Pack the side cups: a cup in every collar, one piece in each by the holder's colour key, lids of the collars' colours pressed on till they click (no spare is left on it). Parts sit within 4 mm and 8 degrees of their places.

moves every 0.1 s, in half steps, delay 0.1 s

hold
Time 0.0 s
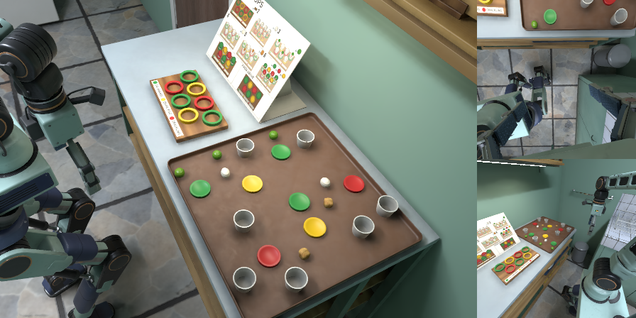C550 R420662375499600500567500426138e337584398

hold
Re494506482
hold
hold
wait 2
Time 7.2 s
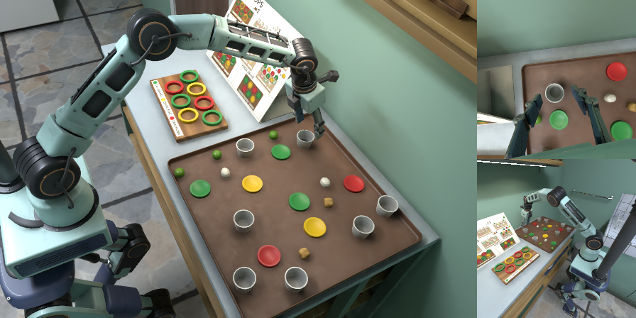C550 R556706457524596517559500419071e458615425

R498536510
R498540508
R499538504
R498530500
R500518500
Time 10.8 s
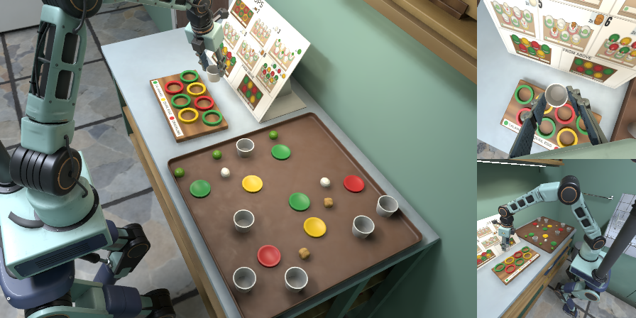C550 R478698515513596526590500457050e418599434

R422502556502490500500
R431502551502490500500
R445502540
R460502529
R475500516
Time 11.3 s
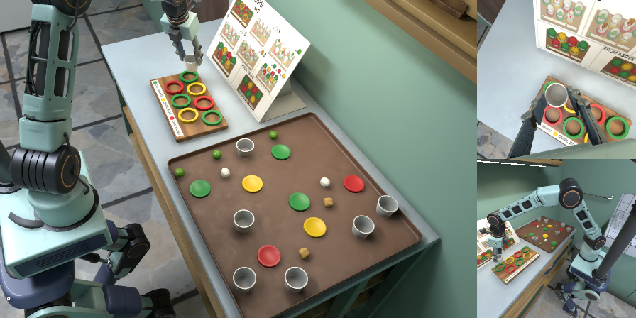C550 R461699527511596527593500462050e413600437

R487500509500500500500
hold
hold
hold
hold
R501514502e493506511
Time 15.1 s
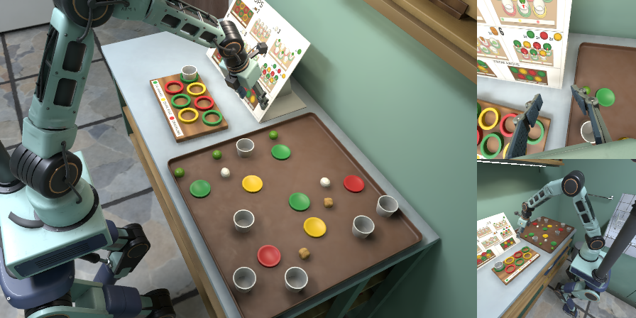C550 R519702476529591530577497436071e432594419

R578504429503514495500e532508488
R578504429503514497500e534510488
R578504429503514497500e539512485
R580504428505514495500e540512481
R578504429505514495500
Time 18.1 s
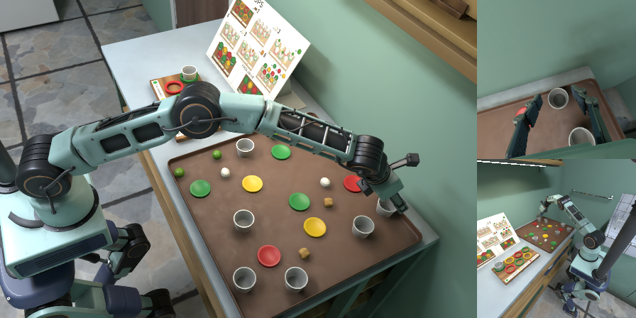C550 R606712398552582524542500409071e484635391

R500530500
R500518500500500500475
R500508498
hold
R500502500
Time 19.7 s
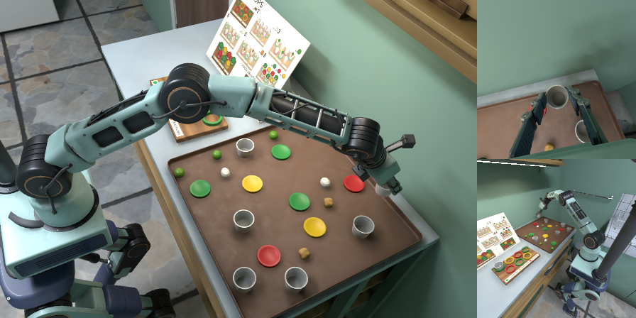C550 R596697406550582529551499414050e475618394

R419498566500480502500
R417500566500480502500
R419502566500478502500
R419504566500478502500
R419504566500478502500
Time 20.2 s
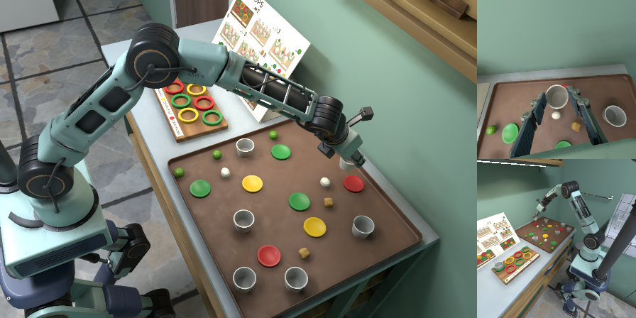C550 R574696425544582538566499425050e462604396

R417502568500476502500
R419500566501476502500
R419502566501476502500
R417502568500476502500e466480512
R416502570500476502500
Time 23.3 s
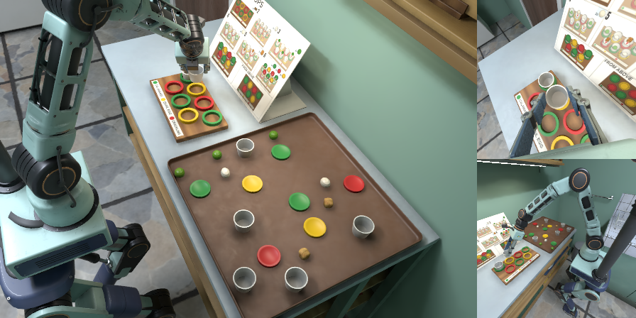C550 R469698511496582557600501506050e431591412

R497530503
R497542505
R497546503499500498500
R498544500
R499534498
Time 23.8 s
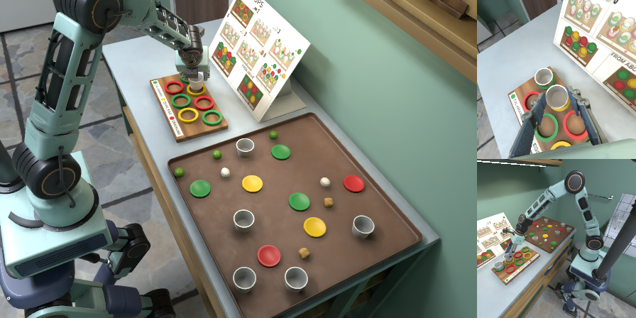C550 R468709512497582557600500506050e436594416

R500522498
R500514500500500500511
hold
R500502500
hold
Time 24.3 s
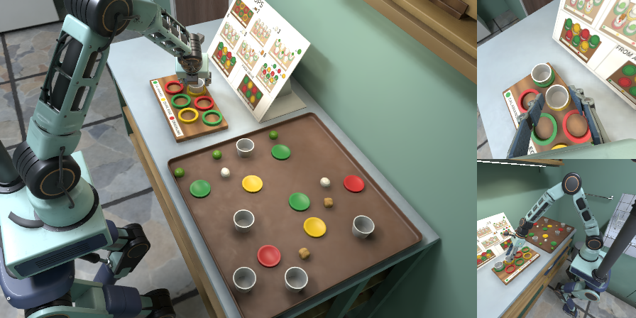C550 R468712512497582557600500506062e438595416

hold
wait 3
R500478500
R501458496500500500509
R506446477500504502500
R512448453497508503500
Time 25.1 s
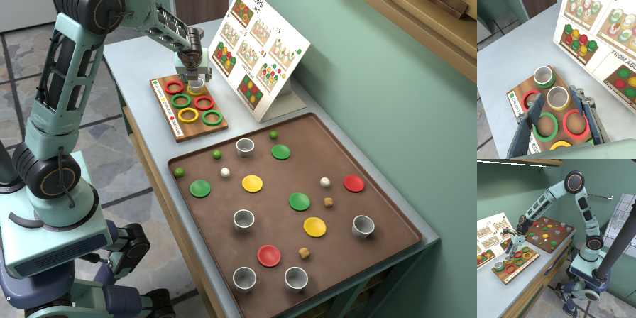C550 R468705510497582557600500504071e434592413

R519462426495512505500
R524482405493516504500
R528496398490520506500
R527502395490520508500
R527506395490522508500
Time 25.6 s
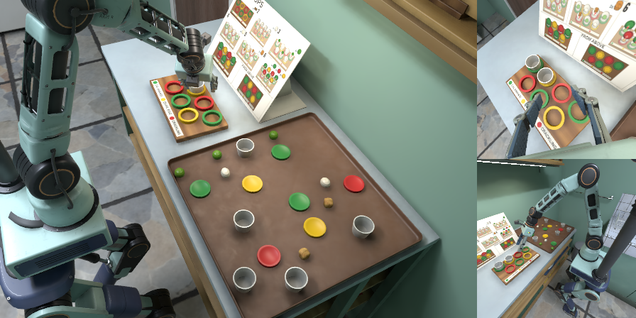C550 R475700486502586552599505489071e425585401

R527506395488522507500
R526506397488522507500
R527506395488524507500
R527506395488526507500
R527506395488526507500
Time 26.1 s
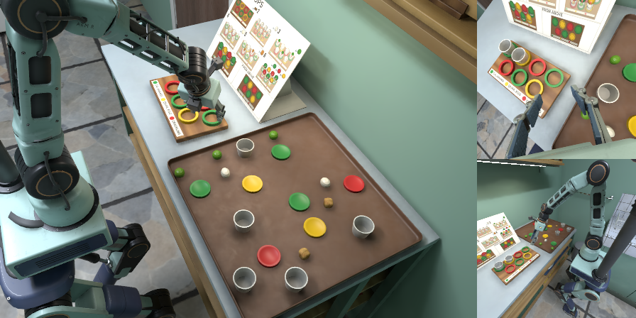C550 R482701457507591542594509466071e419582392

R526506397486524507500
R527506395485526509500
R527506395487526509500
R527506395487526509500
R526506397486526507500
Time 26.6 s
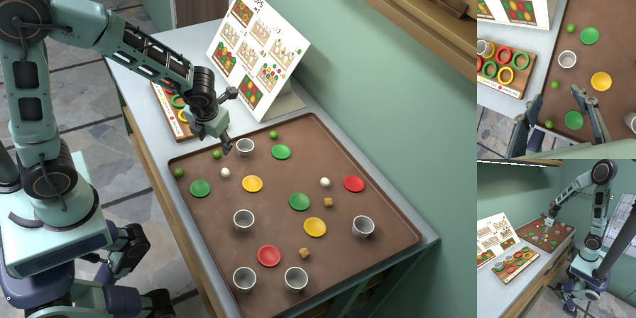C550 R489702429508595530582511444071e418582388

R529504396486526507500
R527504395486526507500
R527506393486526507500
R527506395488524507500
R528506398488524507500
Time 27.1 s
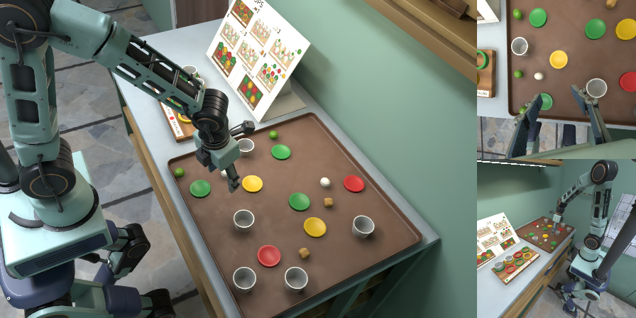C550 R496703400507598517565508425071e421582386

R526506397488524507500e532508506
R526506397488524507500
R526504397488522505500
R527504395488520505500
R526504397488520505500
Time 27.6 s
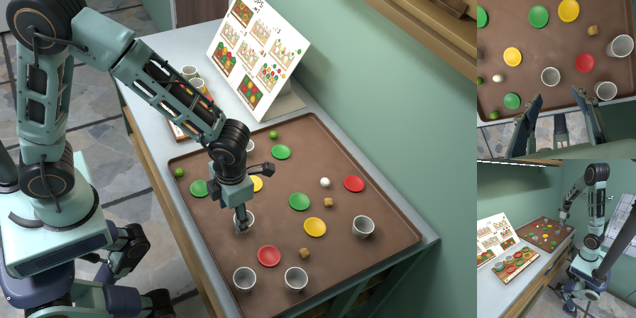C550 R503705372503600507547504412071e432585386

R526506397488518505500
R524504405491514504500
R519504416495510503500
R517502434496506501500
R512502452
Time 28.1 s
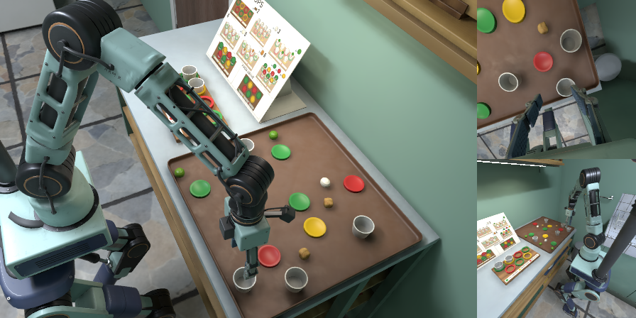C550 R509706348499600500536501407071e443590382

R507500471
R504500484
hold
hold
hold
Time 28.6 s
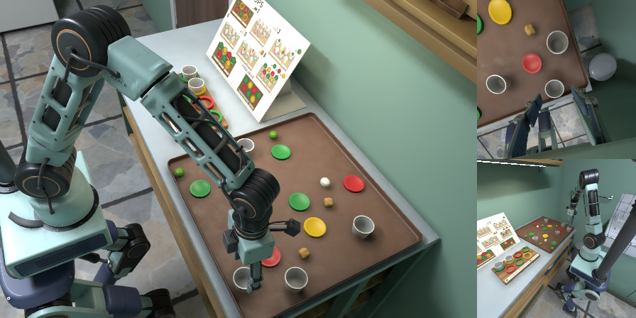C550 R510706343500600500536500407071e445591381

R500512500
R502524500
R501536502
R500542502
R500538500
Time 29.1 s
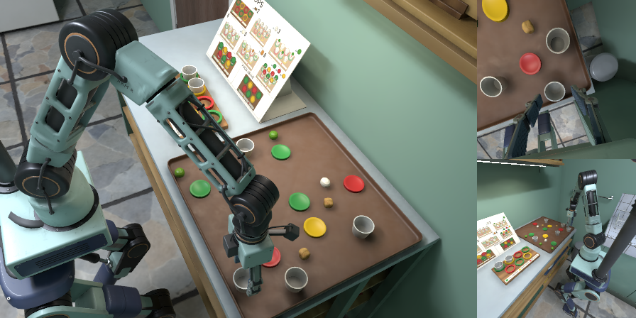C550 R510713344500600500536500407071e449593381

R500528500
R500518500
R500510500500500500475
R500506500
hold
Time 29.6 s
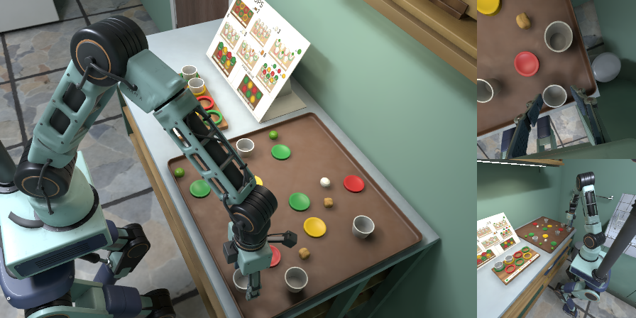C550 R510718344500600500536500407058e451595380

hold
hold
hold
R500480500500500500495
R500456502
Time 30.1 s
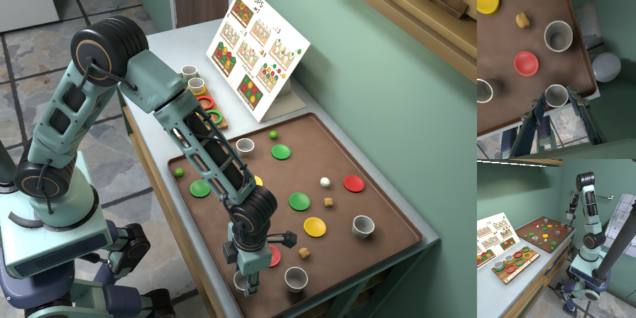C550 R510717344500600500536500407049e451594381

R498434508500498500500
R495424519
R484426546500496500500
R475440572502494500500
R467466591502492500500
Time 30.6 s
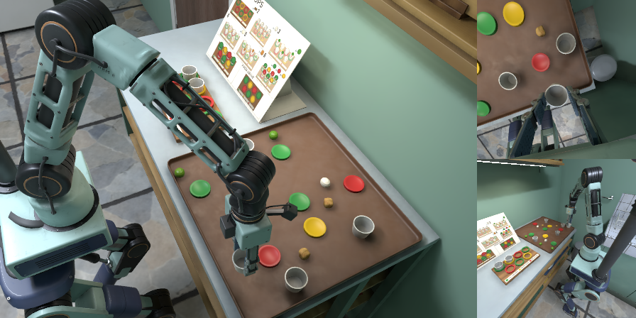C550 R507698353501600500539499408049e436587383

R465486598501492502500
R463498604501492502500
R463502604502492500500
R463502604502492500500
R463500604502492500500
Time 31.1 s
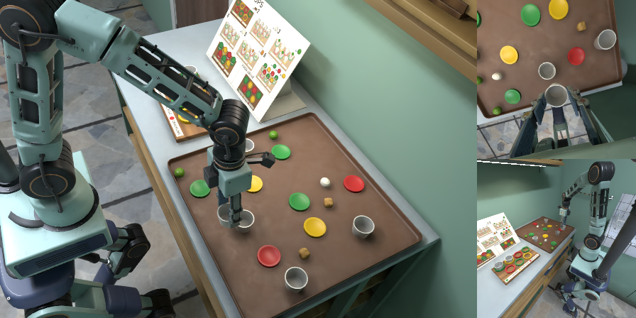C550 R497697381501600499545499411049e421582386

R463502604502490500500
R463502604502490500500
R461502604501490502500
R461502604501492502500
R463502604502492500500
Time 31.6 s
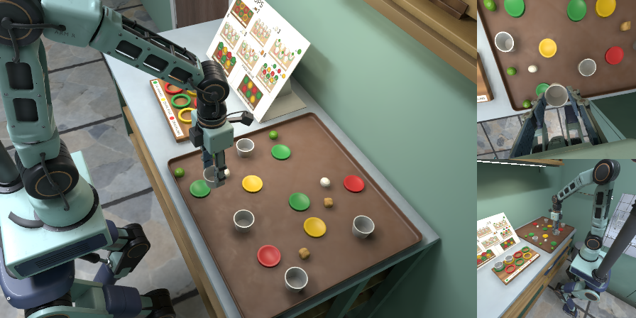C550 R487697409500600499553499415049e416581388

R463502604502490500500
R464502602502490500500
R462502602502490500500
R461500604502490500500
R463500604502490500500
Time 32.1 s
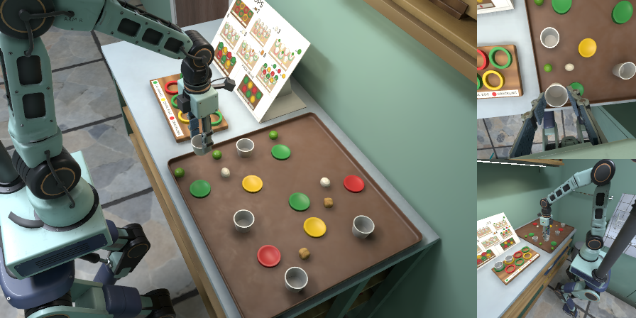C550 R477697437501600499560499420049e416582394

R463502604502490500500
R463502604502490500500
R461502604502492500500e508514550
R462502602502492500500e505516553
R464502602502492500500
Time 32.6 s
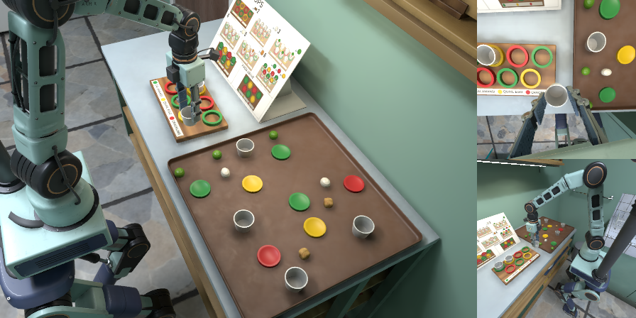C550 R466698465500600499567499426049e419585406

R464502602502492500500
R464504602502492500500
R463502604502492500500
R461502604502492500500
R462502602502492500500
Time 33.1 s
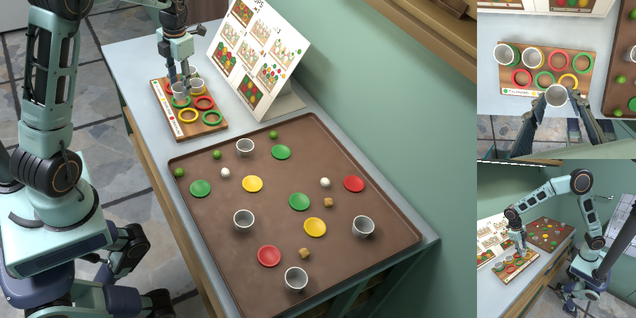C550 R457698494500600499572499431049e421593423

R466502593502494500500
R471502583502496499500
R475502564
R481502549
R490502531
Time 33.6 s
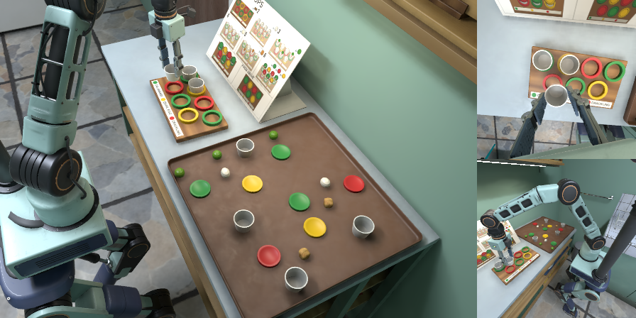C550 R449699514500600499574499433049e421601436

R494500515
hold
R500498502
hold
hold
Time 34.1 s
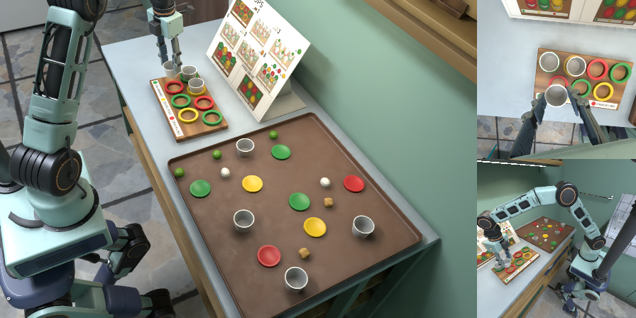C550 R448699516500600500574500433049e421602437

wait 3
R503514495
R504530491
R504544491
R501548494
R501544496
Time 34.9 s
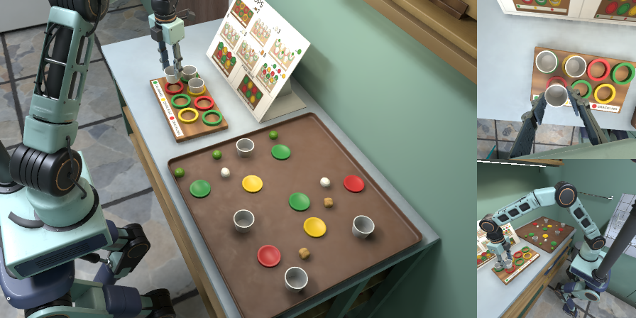C550 R449706514500600500574500433049e422603438

R500534498
R500524500
R500514500500500500513
R500506500
R500502500
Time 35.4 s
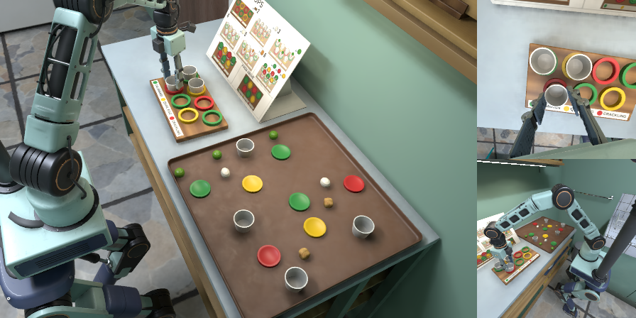C550 R449713514500600500574500433053e423605440

hold
hold
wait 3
R500480500
R503458497500500500509
R517444482
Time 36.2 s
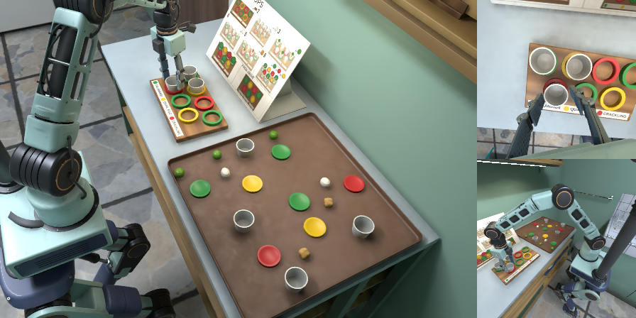C550 R449710514500600500574500433062e423604438

R536446464500504500500
R559462445500506498500
R573478432503506497500
R579494425503506497500
R582500422501508496500
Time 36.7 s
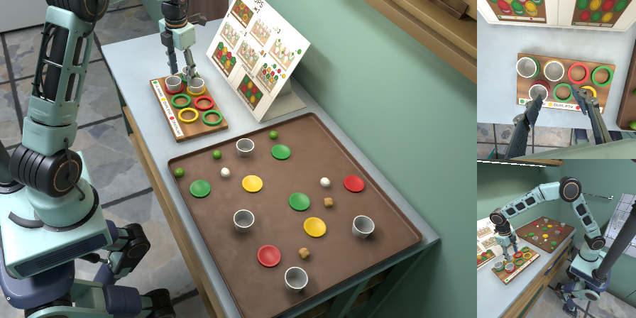C550 R463700501502600502572500430071e425596426

R581504424501508496500
R579502423501508494500
R579502423501510494500
R580504421503510495500
R579504423503510497500
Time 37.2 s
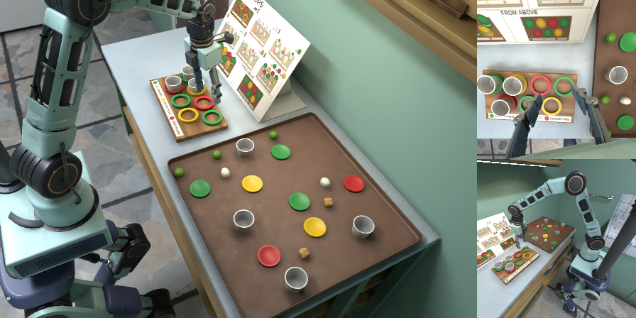C550 R485701480506600504566499425071e430592416

R579502423501510494500
R581504424501510494500
R579504423503508495500
R580504421503510495500
R579502423501510494500
